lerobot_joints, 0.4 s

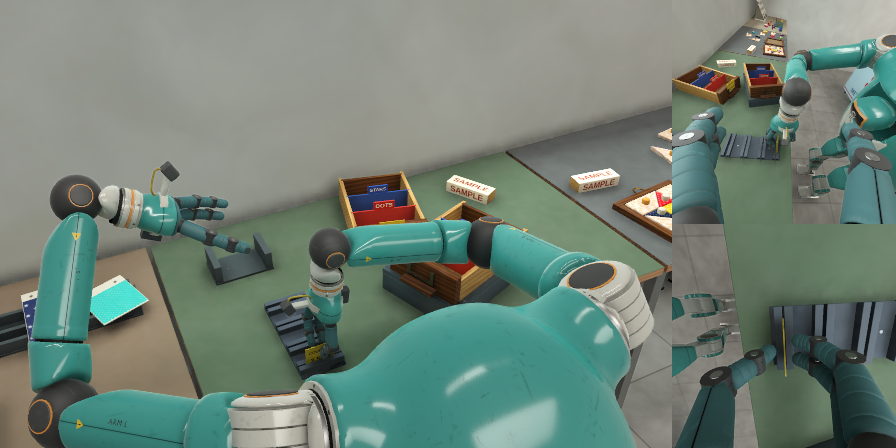R joints 79 26 -60 100 -111 95 -96, 419 35 61, 6 10 -99, 100 0 6, 17, tips 0 -17 145, 12 16 146, -12 16 147. L joints 61 57 -4 95 -56 92 -123, 448 170 362, -7 -89 -45, -99 2 12, 126, tips 0 75 145, 12 -74 147, -12 -74 147. Torso joints 466. Base. Camera -421 349 970, 75 -32 -57, -41 -91 -3
{"right_j1.pos": 79.0, "right_j2.pos": 26.4, "right_j3.pos": -60.4, "right_j4.pos": 100.1, "right_j5.pos": -111.3, "right_j6.pos": 94.9, "right_j7.pos": -96.5, "right_grip.pos": 13, "right_thumb_x.pos": 0.0, "right_thumb_y.pos": -17.5, "right_thumb_z.pos": 145.4, "right_index_x.pos": 11.5, "right_index_y.pos": 16.3, "right_index_z.pos": 146.4, "right_middle_x.pos": -11.5, "right_middle_y.pos": 16.3, "right_middle_z.pos": 146.5, "left_j1.pos": 61.0, "left_j2.pos": 57.3, "left_j3.pos": -3.7, "left_j4.pos": 94.9, "left_j5.pos": -55.9, "left_j6.pos": 92.1, "left_j7.pos": -123.0, "left_grip.pos": 100, "left_thumb_x.pos": 0.0, "left_thumb_y.pos": 75.1, "left_thumb_z.pos": 145.4, "left_index_x.pos": 11.5, "left_index_y.pos": -74.1, "left_index_z.pos": 146.5, "left_middle_x.pos": -11.5, "left_middle_y.pos": -74.1, "left_middle_z.pos": 146.5, "t1.pos": 465.9, "forward.pos": 0.0, "left.pos": 0.0, "turn_left.pos": 0.0}

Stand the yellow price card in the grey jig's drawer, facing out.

{"right_j1.pos": 79.1, "right_j2.pos": 26.4, "right_j3.pos": -60.3, "right_j4.pos": 99.9, "right_j5.pos": -111.3, "right_j6.pos": 94.8, "right_j7.pos": -96.7, "right_grip.pos": 9, "right_thumb_x.pos": 0.0, "right_thumb_y.pos": -13.5, "right_thumb_z.pos": 145.4, "right_index_x.pos": 11.5, "right_index_y.pos": 12.4, "right_index_z.pos": 146.4, "right_middle_x.pos": -11.5, "right_middle_y.pos": 12.4, "right_middle_z.pos": 146.5, "left_j1.pos": 61.0, "left_j2.pos": 57.3, "left_j3.pos": -3.7, "left_j4.pos": 94.8, "left_j5.pos": -55.9, "left_j6.pos": 92.1, "left_j7.pos": -123.0, "left_grip.pos": 100, "left_thumb_x.pos": 0.0, "left_thumb_y.pos": 75.2, "left_thumb_z.pos": 145.4, "left_index_x.pos": 11.5, "left_index_y.pos": -74.1, "left_index_z.pos": 146.5, "left_middle_x.pos": -11.5, "left_middle_y.pos": -74.1, "left_middle_z.pos": 146.5, "t1.pos": 465.9, "forward.pos": 0.1, "left.pos": 0.0, "turn_left.pos": 0.0}
